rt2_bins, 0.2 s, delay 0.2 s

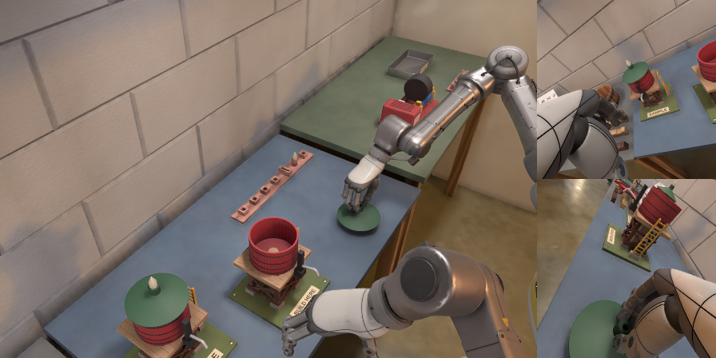R 538 -306 66, 0 1 -100, 66 75 0, 15, tips 16 34 134, 25 65 135, 7 65 136, -11 60 131. L 556 300 330, 0 0 -100, -100 0 0, 104, tips 9 10 133, 25 -112 135, 6 -113 135, -11 -113 131. Base. Camera 558 683 969, 19 -74 -64, -97 -24 -1

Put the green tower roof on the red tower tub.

0 143 151 153 128 128 128 255 128 132 126 128 126 127 127 127 127 128 128 128 128 128 128 128 128 128 0 128 128 128 128 128 128 128 128 128 128 128 128 128 128 128
